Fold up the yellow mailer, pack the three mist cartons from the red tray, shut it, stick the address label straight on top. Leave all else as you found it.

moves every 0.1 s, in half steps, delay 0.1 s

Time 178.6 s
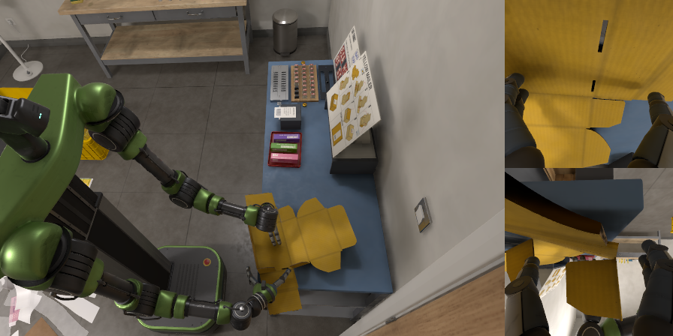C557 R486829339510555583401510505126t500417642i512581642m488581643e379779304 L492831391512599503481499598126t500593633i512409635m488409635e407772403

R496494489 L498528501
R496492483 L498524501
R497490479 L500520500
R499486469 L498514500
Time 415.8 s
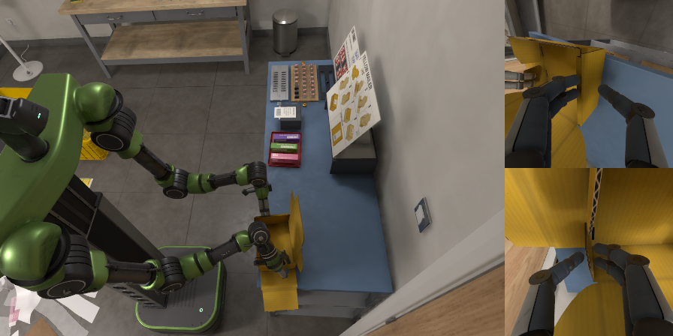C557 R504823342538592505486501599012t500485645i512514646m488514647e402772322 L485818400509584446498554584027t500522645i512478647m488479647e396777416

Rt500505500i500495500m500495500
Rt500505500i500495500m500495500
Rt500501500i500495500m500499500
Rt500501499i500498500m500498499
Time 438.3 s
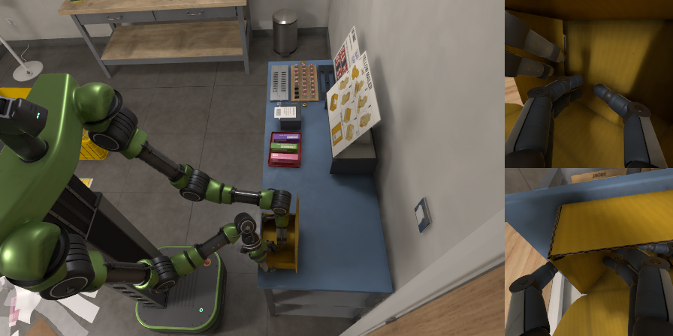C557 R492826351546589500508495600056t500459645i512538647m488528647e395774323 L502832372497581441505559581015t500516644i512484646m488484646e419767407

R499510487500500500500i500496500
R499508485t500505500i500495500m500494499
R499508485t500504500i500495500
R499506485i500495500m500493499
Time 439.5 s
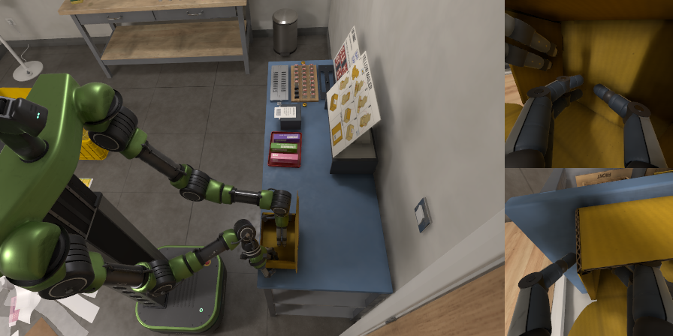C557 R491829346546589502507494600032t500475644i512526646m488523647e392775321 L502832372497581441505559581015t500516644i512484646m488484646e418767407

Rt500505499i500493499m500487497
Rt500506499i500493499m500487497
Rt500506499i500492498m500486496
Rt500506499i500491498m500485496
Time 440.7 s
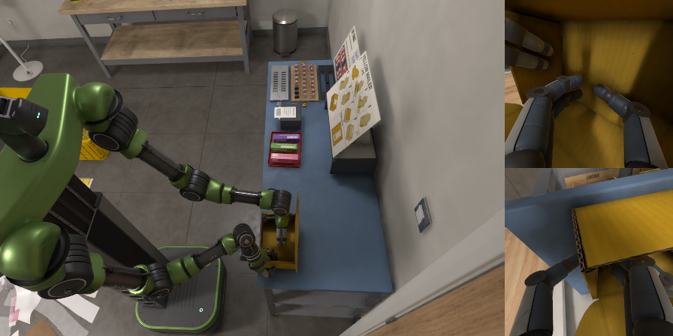C557 R491829347546588512507483598018t500484642i512520646m488518648e390776318 L502832372497581441505559581015t500516644i512484646m488484646e418767407

Rt500511496i500487496m500478491
Rm500477491
Rt500512495i500486495m500477490
R499496494506502499500t500513494m500476490
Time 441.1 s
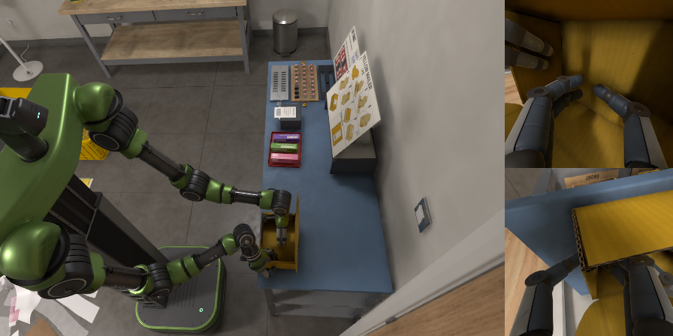C557 R491829347546588512507483598017t500484642i512519646m488518648e390776318 L502832372497581441505559581015t500516644i512484646m488484646e418767407

R500494492517502498500t500514494i500485495
R500492492521502497500
R500492492517502498500t500516493i500484494m500473488
Rt500517492i500485494m500473488 Lt500534504
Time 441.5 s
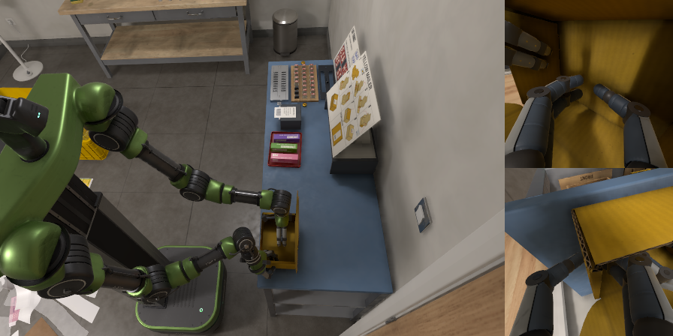C557 R491829346547586519507475597012t500486642i512515645m488515647e389777317 L502832372497581441505559581015t500516644i512484646m488484646e418767407

Rt500518492m500474488
R500492500t500518492i500491497m500476489
Rm500476488
Rt500518491i500490497m500475487
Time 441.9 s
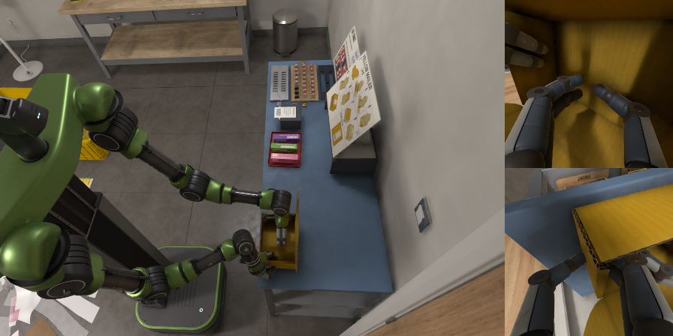C557 R491829346547586521508473596004t500489642i512509643m488511647e388777316 L502832372497581441505559581015t500516644i512484646m488484646e418767407

Rt500519490m500474486
Rt500517492i500491497m500475488
R502496500t500511496i500496499m500479491
R502500500t500507498i500499500m500482493
R502504500t500505498i500501500m500484493
R502508500t500504499i500502501m500486494
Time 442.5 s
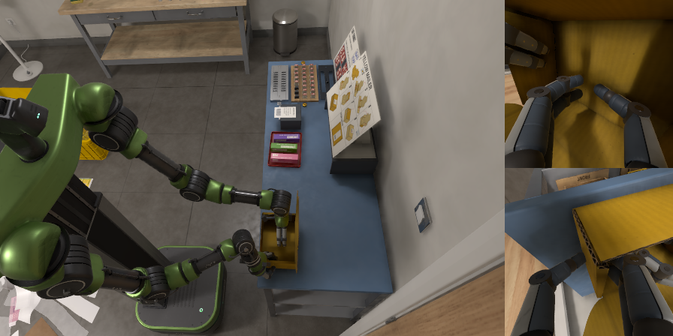C557 R491829346547586521508473596005t500488643i512509645m488510648e388777316 L502832372497581441505559581015t500516644i512484646m488484646e418767407

R502510500t500503499i500503501m500487494
R500510500t500502500i500499500m500488495
R500510500t500501500i500499499 Lt500532504
Rt500501500m500489495 Lt500532505
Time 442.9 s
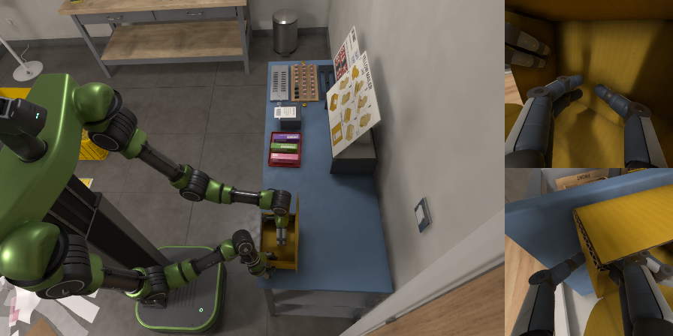C557 R491829346548585521507472596006t500488643i512511645m488511648e388777316 L502832372497581441505559581016t500517644i512484646m488484646e419767407

Rm500489496
Ri500501500m500490496
hold
Rt500501500 Lt500532505
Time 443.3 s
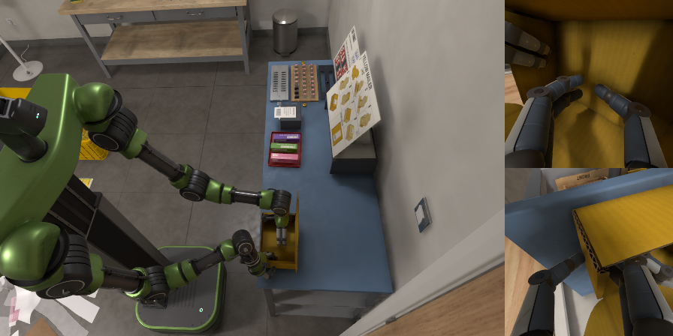C557 R491829346548585521507472596007t500487643i512511645m488511647e388777316 L502832372497581441505559581015t500516644i512484646m488484646e419767407

L493518503504500501500t500538503i500494500m500494500
L494510501510498502500t500540502
L497492497514496501500
L501470494516496502500t500537502
Rm500491496 L507446489512498501500
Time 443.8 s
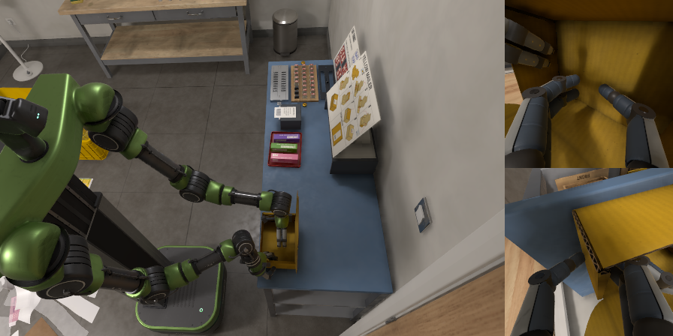C557 R492830346548585521507472596007t500487644i512511645m488511647e388777316 L502830371498583445504555583032t500527646i512479646m488478646e419767406

R500504500 L512420482
Rm500491497 L516406467504502499500t500504500
L516410440509504496500t500478500
L510438424511506496500t500472499
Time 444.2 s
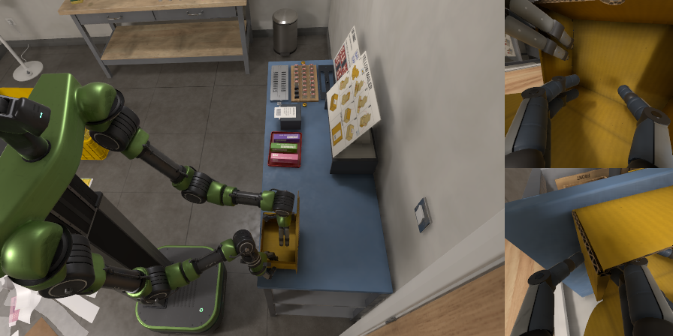C557 R492830346547586521508473596008t500486644i512511645m488510647e388777316 L504818368498586449504551586056t500551647i512478646m488478646e420765404

L504472431t500477498
L498498448t500488498
L497512462
L496516466
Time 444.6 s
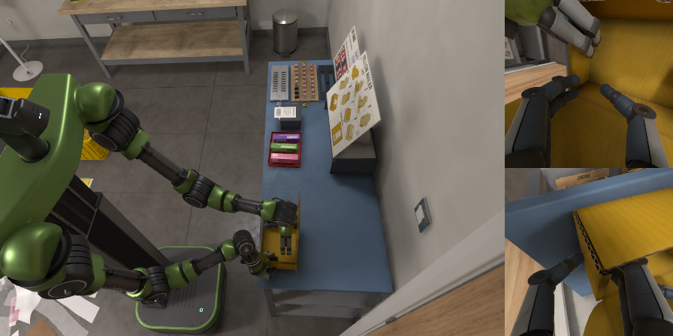C557 R492830346547586521508472596008t500486644i512511645m488510647e388777316 L505813357498588453506547588030t500524646i512478646m488478646e424761397

L496518466
L497514470
L496508481
L498502491500500498500
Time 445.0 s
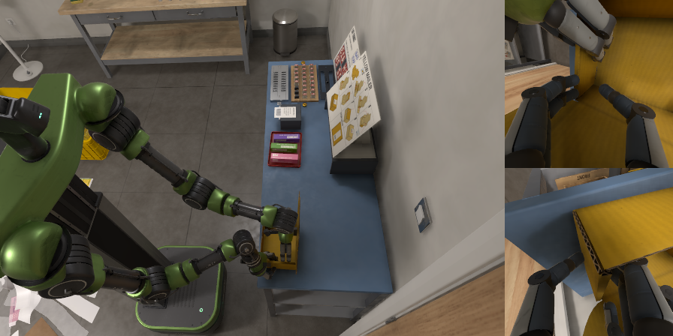C557 R492830346547586521508472596008t500486644i512511645m488509647e388777316 L505816352498588453506547588029t500524646i512478646m488478646e425760395

hold
L498500501
Rt500503499m500493498
hold
hold
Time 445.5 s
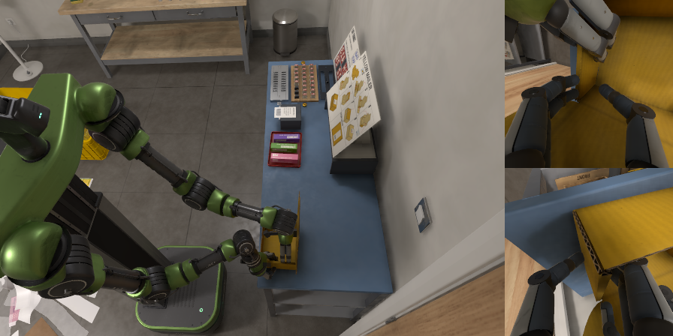C557 R492830346547586521508472596008t500486644i512511645m488510647e388777316 L505816351498588453507547588029t500524646i512478646m488478646e424760394

L498506500500502500500
L500510498500504500500
L500516498
L500516500
L500518502
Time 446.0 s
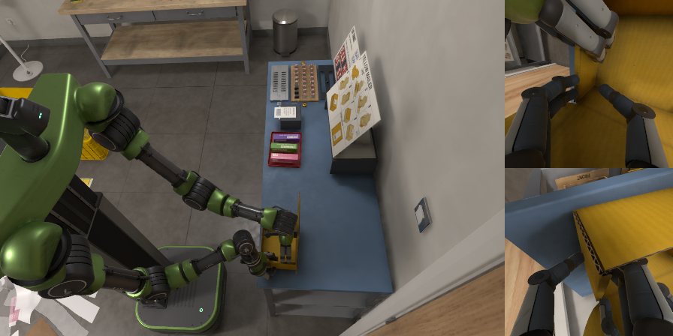C557 R492830346547586521508472596008t500486644i512511645m488510648e388777316 L505817351497588453508547588029t500524646i512478646m488478646e425760394

L497522503
L497524503
L497526503502500500500i500504501m500503500
L497526503m500505500
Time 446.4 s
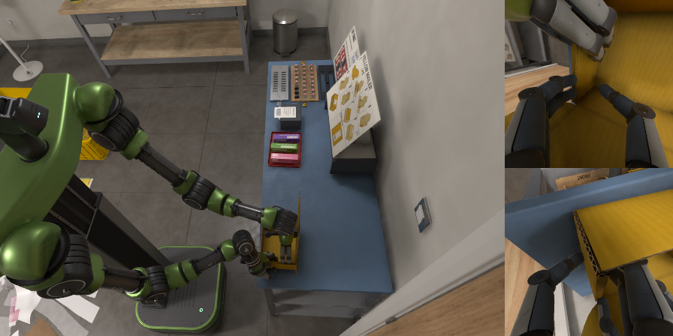C557 R492830346548585521508472596008t500485644i512511645m488509648e388777316 L505818351497588452509548587033t500524646i512474646m488474647e425760395

Li500508500m500507500
Li500510500m500509499
Li500512499m500511499
Rt500505498 Li500513499m500512499
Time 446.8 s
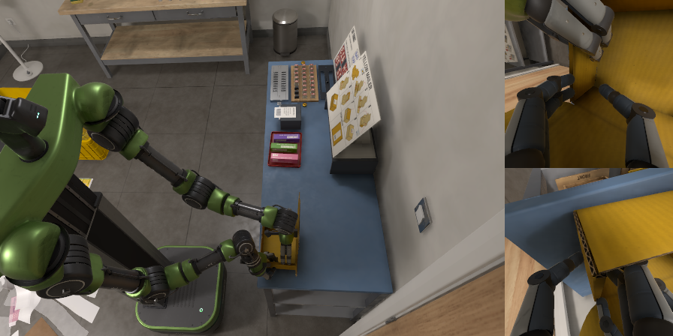C557 R492830345548585521508472596008t500485644i512511645m488509647e388777316 L505818351497587451509549586035t500524646i512471647m488472647e425760395

Li500514498m500513498
Li500515498m500514498
Li500516498m500514497
L496520499m500514497
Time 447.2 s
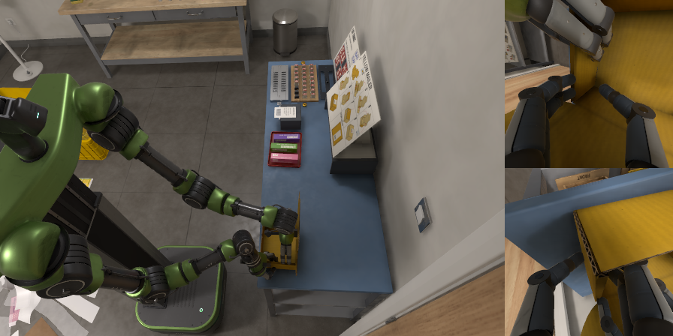C557 R492830346548585521508472596007t500486644i512511645m488509648e388777316 L505818351497587450510550586033t500524646i512473647m488474647e425760395

L496514499i500515498m500514497
L497508497i500515497
L496500499m500512497
L496496501
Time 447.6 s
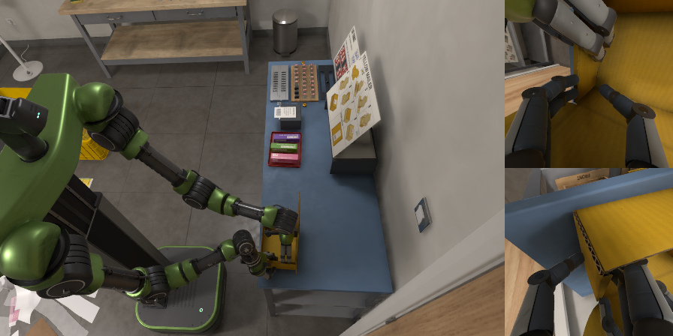C557 R492830346547586521508472596007t500486643i512511645m488510648e388777316 L505818351497587451509549586029t500524646i512478647m488478647e425760395

L497494505
Lm500506498
Li500505498m500495501
Li500493501m500491502
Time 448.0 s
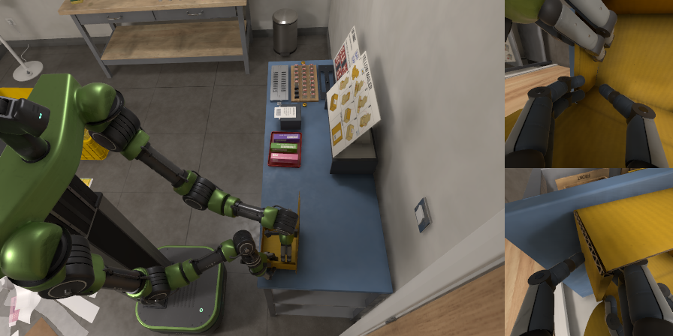C557 R492830346547586521508472596007t500487643i512511645m488510648e388777316 L505817351497588453509547588019t500524646i512488645m488488644e425760395

Li500490502m500491502
Li500491502
hold
Rt500506499i500498500m500490496 L498498500i500497501
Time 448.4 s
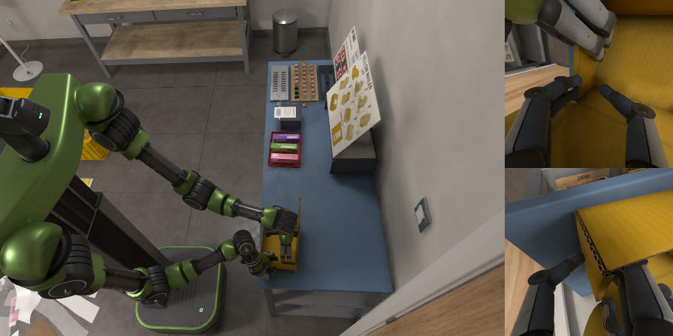C557 R492830346547586521508472596007t500487643i512511645m488510648e388777316 L505817351497588453509547588027t500524646i512480646m488479646e425760395

R498500501t500514494i500491497m500483492 L498494500494502501500m500499500
R499500504t500522488i500484493m500476488 L500492500489502502500i500499500
R503500515t500522487m500475487 L502492511487502501500
R508498529500498500500i500485493m500475487 L507496524490500500500
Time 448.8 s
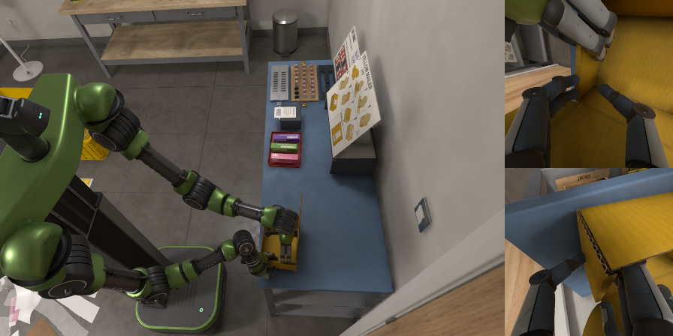C557 R492830346547586521508472596004t500489643i512509644m488510648e388777316 L505816351496587451509549587029t500524646i512478647m488478646e425760395

R511498542t500521489m500475487 L509500541490500500500
R514498553500496500500t500516492i500488495m500479490 L512502552490498500500
R517498559t500514494i500490496m500481491 L515502559490498500500
R517498566500496500500 L517500566492498500500
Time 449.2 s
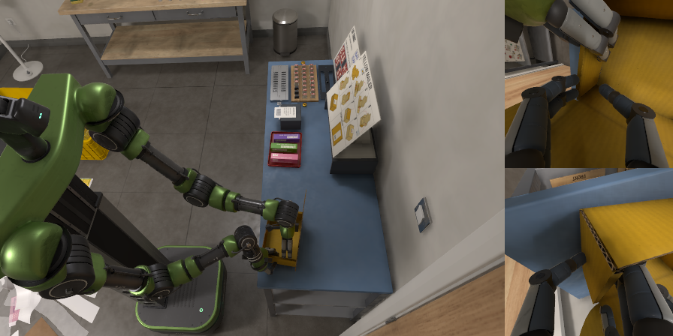C557 R493830351547586521507473596003t500489642i512510645m488509647e391776318 L507816356496584446509554583029t500524646i512478647m488478646e425761399

R519498568500496500500 L518500570496498501500
R520498573 L518500572498496500500
R520498571502496499500 L518500572500496500500
R518498570502494499500 L516498572500496500500
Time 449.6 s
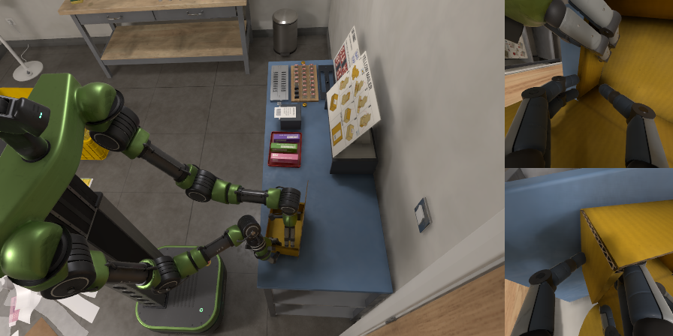C557 R497830363546586522505473596004t500489643i512510645m488509647e397773324 L510816368497582443508557581029t500524646i512478647m488478646e426762404

R517498566 L517498568500496500500
R516498561500496500500 L514498561500496500500
R514498553 L514500555
R510498544500498500500 L510498545
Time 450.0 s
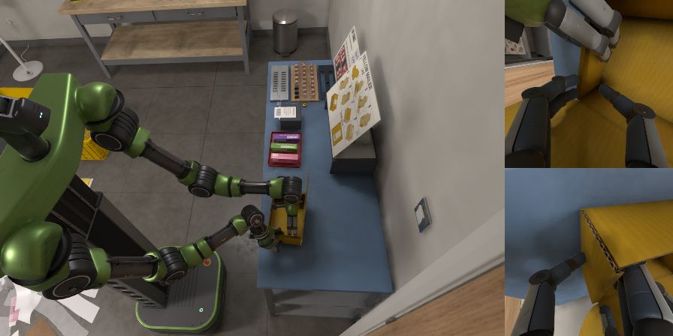C557 R500830374546586524502472596004t500489643i512510645m488509647e403769330 L513816379498582442506558581029t500524646i512478647m488478646e427761409

R506498528 L506498528502498500500
hold
L500498502
hold
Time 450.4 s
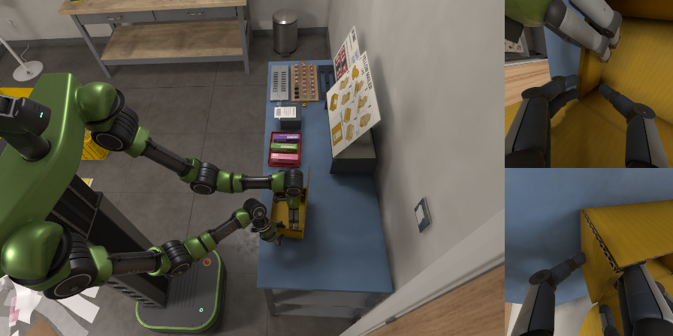C557 R502830380546586524502472596004t500489643i512510645m488509647e406767334 L515816385499582443505557582029t500524646i512478647m488478646e428761411

R499498498
hold
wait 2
R497496495 L497498497
hold
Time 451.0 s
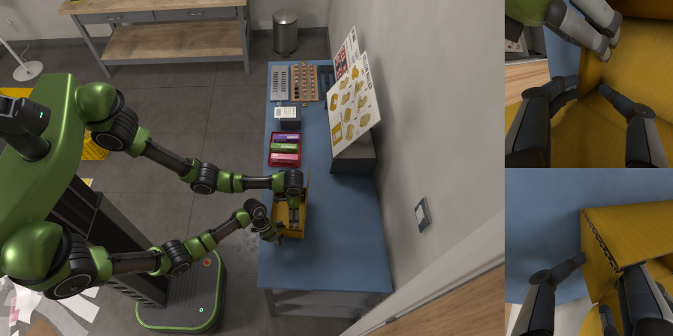C557 R502830380546586524502472596004t500489643i512510645m488509647e406766334 L515816385499582443504557582029t500524646i512478647m488478646e428761411

hold
R497498497
hold
hold
R499498498500494500500
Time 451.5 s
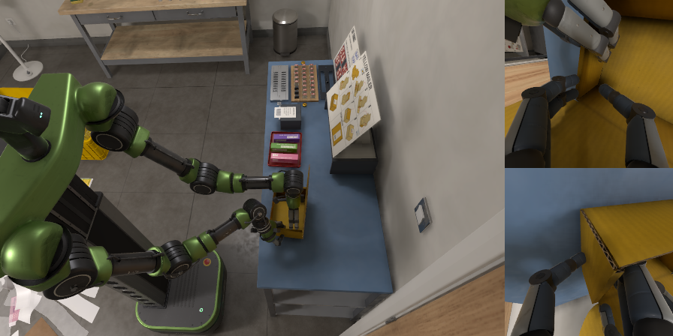C557 R502830380546586524502472596004t500489643i512510645m488509647e406767334 L515816385499582443504557582029t500524646i512478647m488478646e428761411

R499498498500490500500
R499498498500488500500
R499498498500486500500 L498498500
R499498498500488498500
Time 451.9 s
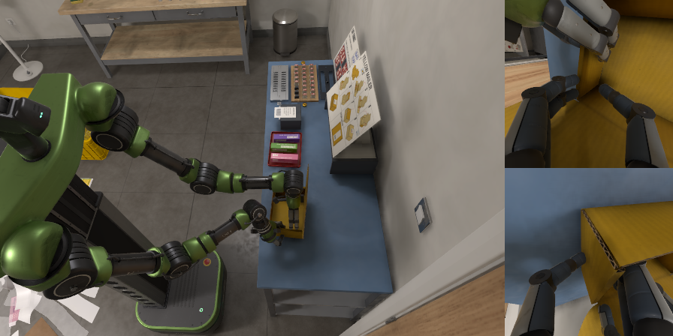C557 R502830380544586526498473596004t500489643i512510645m488509647e406767333 L515816385499582443504557582029t500524646i512478647m488478646e428761411

R499498498500490498500
L498500500
R498498500500496500500
hold
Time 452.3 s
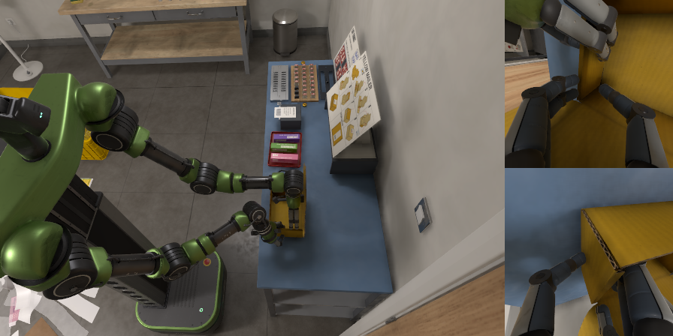C557 R502830380543586528492473596004t500489643i512510645m488509647e405768332 L515816385499582443504557582029t500524646i512478647m488478646e428761411

hold
hold
L497504497500502500500
R499500498 L497510497
L496516499
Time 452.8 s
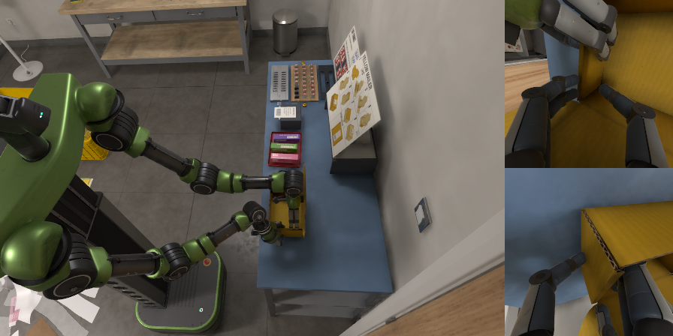C557 R502830380543586528491473596004t500489643i512510645m488509647e405768332 L515817385499582443505557582029t500524646i512478647m488478646e428761411

R499504498 L498516501500502498500
R498506500 L499516506
R498508500 L498518508
R498510500t500516492i500487494m500479489 L498520508
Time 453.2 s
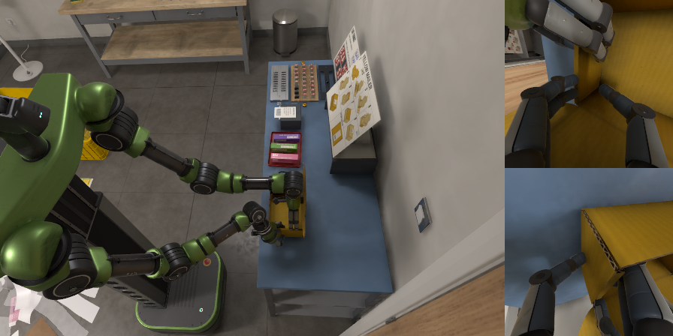C557 R502830380543586529491473596004t500489643i512510645m488509647e405768332 L515819385498582443506557582031t500524646i512476647m488476646e428760411

Rt500518491i500485493m500477488 L498522508m500503500
R499510498t500521489i500483491m500475486 Li500506500m500505500
Ri500483492 Li500508500m500507500
Rt500520490 Li500510499m500509499
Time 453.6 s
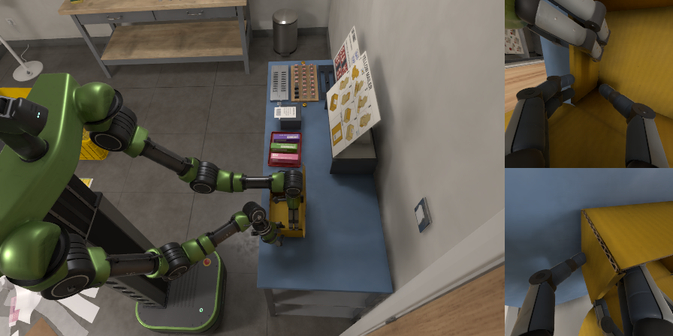C557 R502831380543585529491473596003t500489642i512510645m488509647e405767332 L515820387498581442507558581036t500524646i512471647m488471647e429760412

R498510500 Li500512499m500511499
Li500513498m500512498
Li500515498m500513498
Li500515498m500514498
Li500516497m500515497
R498506500t500510495i500491496m500486494 L496516501i500517497m500515497
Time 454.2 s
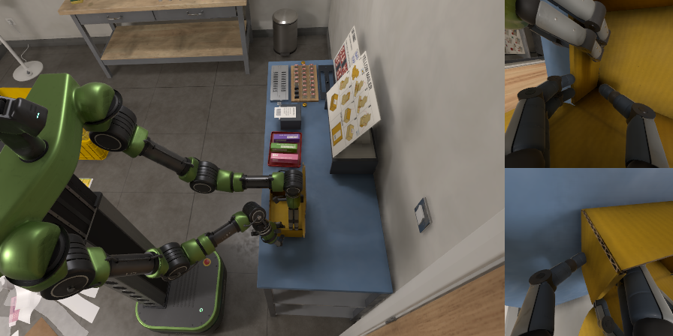C557 R502831380543585529491473596003t500489642i512510645m488509647e406767333 L515820387498581441507559581034t500524646i512472647m488473648e429760412

R499502498t500499500i500499500m500499500 L496514499i500517497m500515497
R498500500t500499500i500501500m500501500 L496512499i500518496m500516496
R498498500t500498500i500502500m500502500 L496510499i500518496m500516496
Rt500497500i500503499m500503499 L496510499504498501500i500518496
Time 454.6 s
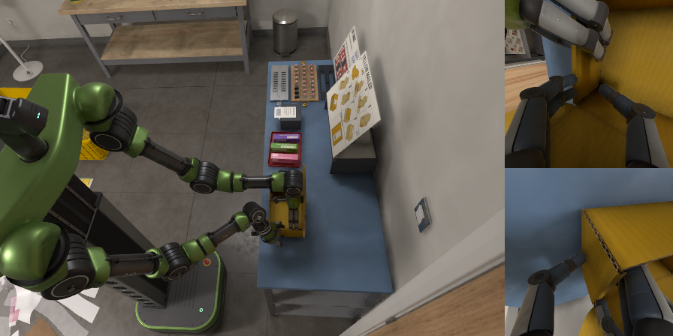C557 R502831380543586529491473596007t500488642i512512646m488511648e405767333 L515819386498581441507559581032t500524646i512475647m488475647e429760412

Rt500491501i500507500m500510499 Lm500515496
R498488501500502502500t500489503i500508501m500512499 Li500517496
R498472501497506505500t500493502m500509499 Lm500513496
R498454501499504512500t500497502i500504501m500504500
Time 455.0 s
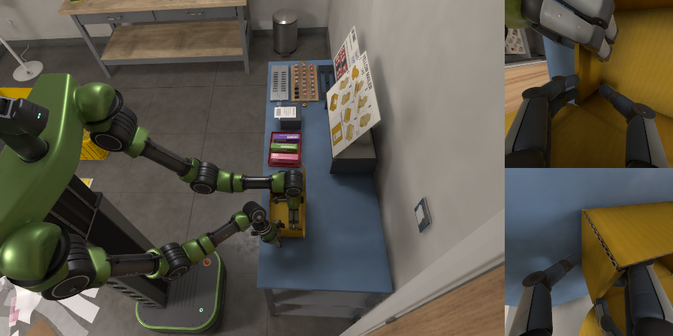C557 R501830379543586528492473596024t500479644i512519646m488520647e405768332 L515819385498581441506559581029t500524646i512478647m488478647e429760411

R498444501506500518500 Lm500512495
R496444499513496524500
R495448497515496532500 Li500515495
R495452495516496537500 L497514505
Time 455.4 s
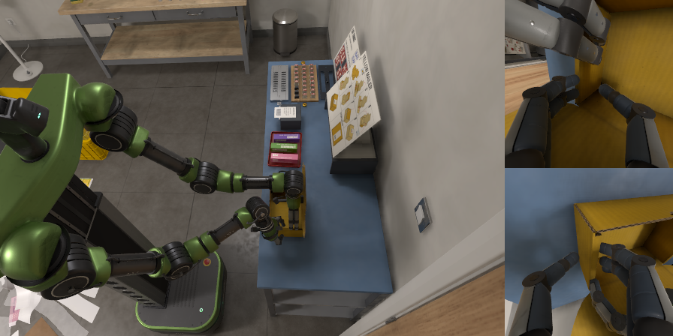C557 R501821380534589531495469595028t500477645i512521646m488523647e408766333 L515819385498581441506559581028t500524646i512478647m488479647e429760411

R496458489514498536500 Li500514496m500511496
R494470482511498533500 Lm500510496
R494480474508498529500 Li500513497
R494492474505498522500 Li500512497m500509497
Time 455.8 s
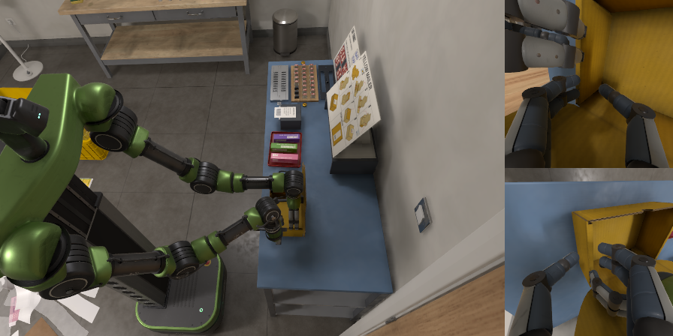C557 R499815378515591538501461592028t500477645i512521646m488523647e414763332 L515819385498581441506559581028t500524646i512479646m488479646e429760411

R496506483
R498514491501500506500 Lm500509497
Lm500508497
Li500512498
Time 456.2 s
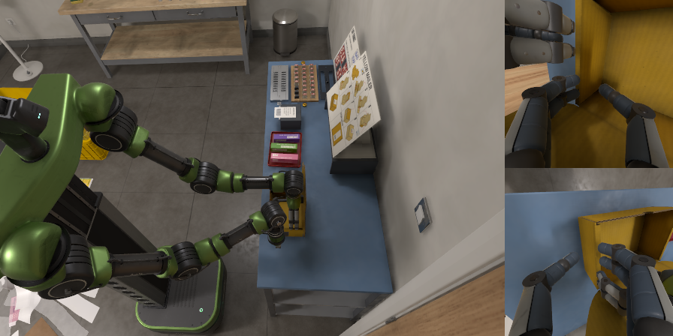C557 R499815375508591540503460591028t500477645i512521646m488523647e417761331 L515819385498581441506559581028t500524646i512479646m488479646e429760411

Li500511498
Lm500508498
Lm500507498
R498500500
hold
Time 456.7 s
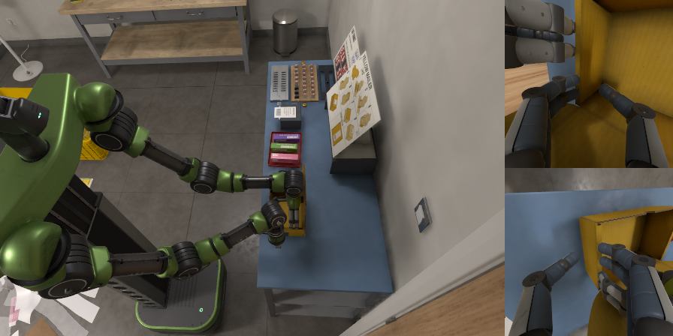C557 R499816375508591540503460592028t500477645i512521646m488523647e418761331 L515819386498581441506559581028t500524646i512479646m488479646e429760412

R500502502 Li500510498m500506498
R503506505
R503512507500498500500 Li500510499m500506499
R501516504 Lm500505499
R500516500 Li500509499
